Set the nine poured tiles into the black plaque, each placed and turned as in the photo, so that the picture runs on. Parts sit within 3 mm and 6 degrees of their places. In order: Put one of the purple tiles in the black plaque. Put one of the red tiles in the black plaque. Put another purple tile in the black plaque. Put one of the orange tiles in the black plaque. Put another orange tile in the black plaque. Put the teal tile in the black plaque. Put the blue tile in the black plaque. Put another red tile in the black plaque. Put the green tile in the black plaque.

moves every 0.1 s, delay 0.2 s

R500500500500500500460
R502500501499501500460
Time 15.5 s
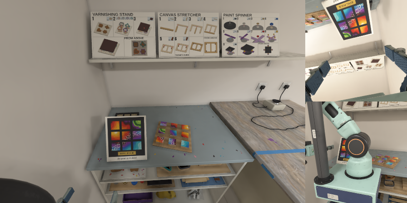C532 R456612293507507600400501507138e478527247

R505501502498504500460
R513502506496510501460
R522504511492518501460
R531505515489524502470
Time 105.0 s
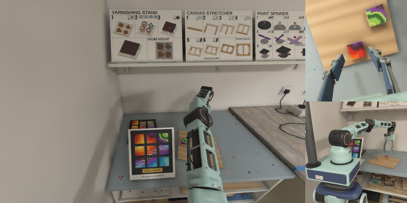C532 R588654409495597478403500523068e552583346

R499515494502499499500e478495503
R499519493502499500500e480499502
R500520496
R500516499
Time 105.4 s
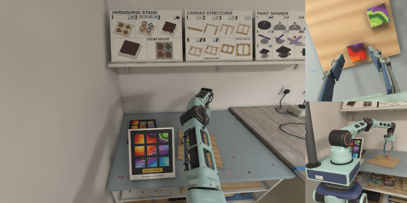C532 R588657408495598479403500523068e547581347

R500511500
R500506500
R500502500
hold
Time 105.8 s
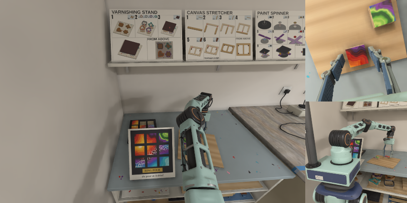C532 R588664406495598480403499522068e545583347

hold
hold
R500500500500500500460
R500500500500500500460
R500500500500500500460
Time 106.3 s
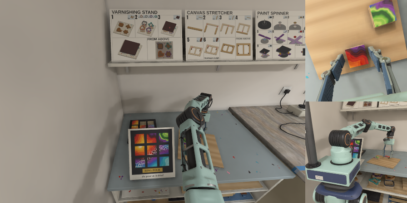C532 R588665406495598480403500522068e544583347

R500500500500500500460
R500500500500500500460
R500500500500500500490
R500500500500500500490
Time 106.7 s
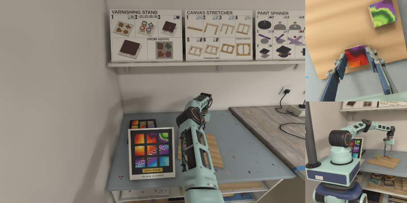C532 R588665406495598480403500522051e544583347

R500500500500500500490
R500498500
R500495500
R500491500
R500486500
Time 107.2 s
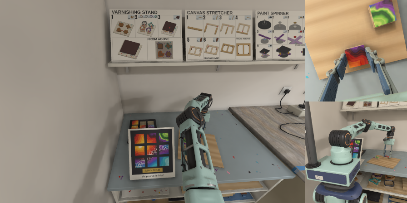C532 R588665406495598480403500522050e544583347

R497483501500497500500
R490483503500491500500
R481486506499484499500
R473489510499477499500
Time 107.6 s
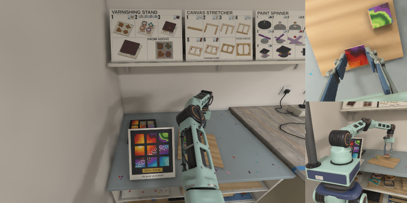C532 R588659407495598480402499521050e544580347

R469491511499471499500
R466493511499469499500
R465494511499469499500
R464495512499468499500
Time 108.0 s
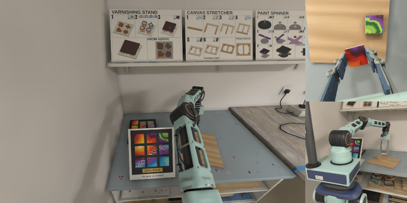C532 R577654410503598479401501488050e535577347

R465496512499468499500e469499496
R465496512499468499500
R465497511500468499500
R465497511500468499500
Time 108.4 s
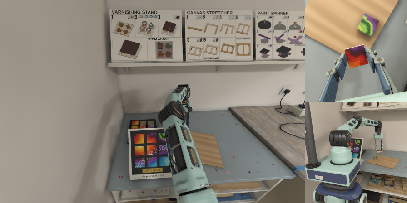C532 R562652415514597482418502443050e522575345

R466497510500469499500
R466498511500468499500
R465499511501467499500
R466499510501468499500
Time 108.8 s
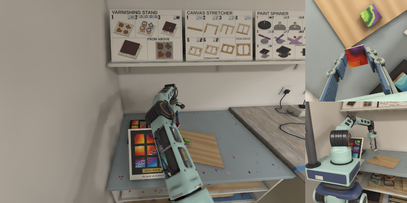C532 R548651420522597490449502414050e510572342

R465499510501468499500
R466499510501468499500
R466499511501468499500
R467500510500469499500e487494490
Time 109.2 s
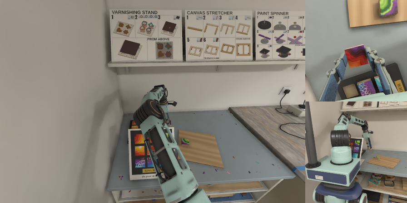C532 R531650425526597504502504400050e500567336

R468501511501468500500
R467501511501467500500
R468501511501468500500
R467502511501468500500
